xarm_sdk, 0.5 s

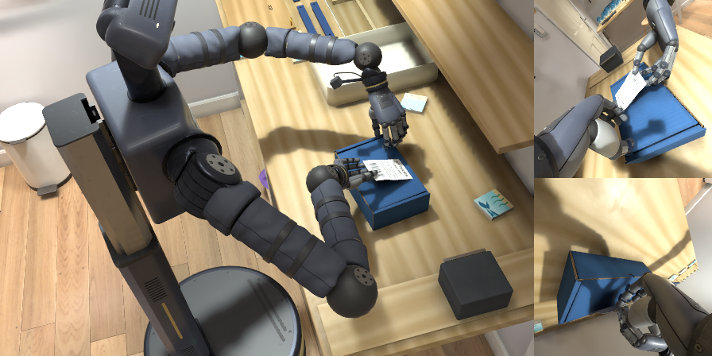R 487 -153 897, 96 -5 -28, -16 71 -69, 9, tips 12 42 123, 21 49 123, 4 81 125, -12 81 122, -27 83 109. L 585 -55 889, -1 -1 -100, 7 100 -1, 34, tips 14 -22 124, 21 -71 125, 4 -72 125, -13 -71 122, -27 -74 109. Base. Camera -60 -965 2030, 21 63 -75, 88 -45 -13
right.set_servo_cartesian([487.4, -152.7, 897.4, -111.8, 42.2, -108.0])
right.set_gripper_position(76)
right.move_thumb(11.9, 41.6, 122.7)
right.move_index(20.9, 49.4, 122.6)
right.move_middle(4.1, 81.0, 125.2)
right.move_ring(-12.3, 81.5, 121.7)
right.move_little(-27.5, 83.4, 109.4)
left.set_servo_cartesian([585.3, -54.9, 889.3, -179.5, -0.3, 176.2])
left.set_gripper_position(304)
left.move_thumb(14.5, -22.3, 124.4)
left.move_index(20.5, -71.4, 125.3)
left.move_middle(3.6, -71.8, 125.3)
left.move_ring(-12.6, -71.4, 121.9)
left.move_little(-27.1, -74.3, 109.2)
base.move(0.0, 0.0, 0.0)

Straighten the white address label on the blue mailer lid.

right.set_servo_cartesian([487.6, -152.8, 897.3, -111.7, 42.7, -108.0])
right.set_gripper_position(0)
right.move_thumb(13.2, 45.7, 121.3)
right.move_index(20.4, 45.0, 120.7)
right.move_middle(4.1, 80.2, 125.2)
right.move_ring(-12.1, 81.6, 121.6)
right.move_little(-27.3, 83.9, 109.7)
left.set_servo_cartesian([584.9, -64.8, 890.0, -179.5, -0.3, 176.2])
left.set_gripper_position(302)
left.move_thumb(14.5, -22.3, 124.3)
left.move_middle(3.5, -71.9, 125.3)
left.move_little(-27.2, -74.1, 109.1)
